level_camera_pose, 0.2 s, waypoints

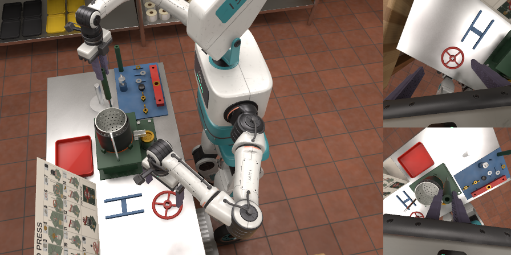R -315 1050 975, 0 100 0, 48 0 88, 23. L -78 1205 576, 0 100 0, -77 0 64, 128. Base. Camera 1409, 1 82 57, 100 -1 0
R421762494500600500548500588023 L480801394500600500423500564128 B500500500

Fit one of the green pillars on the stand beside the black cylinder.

R421772494500600500548500588014
